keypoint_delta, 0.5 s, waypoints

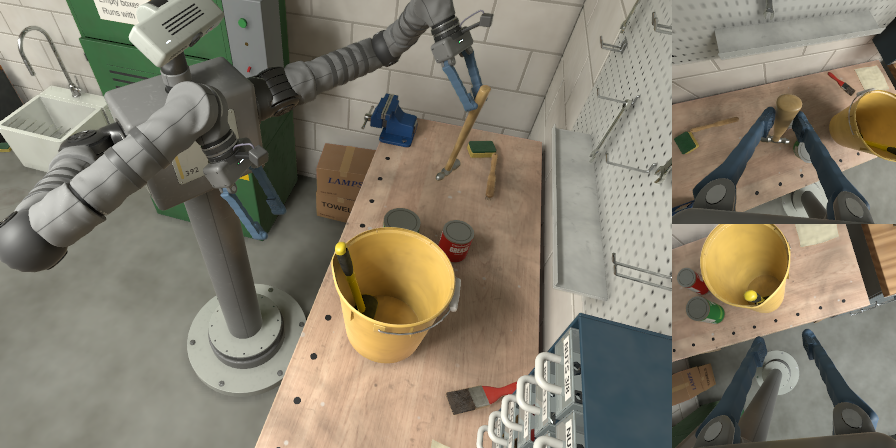R -127 653 587, 40 90 -18, -42 0 -91, 58. L 339 593 921, 47 77 -43, -67 0 -74, 28. Camera 1045, 1 75 66, 100 -1 0

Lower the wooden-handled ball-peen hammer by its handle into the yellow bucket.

R500500500499500501499500501 L458418411486500496482499472
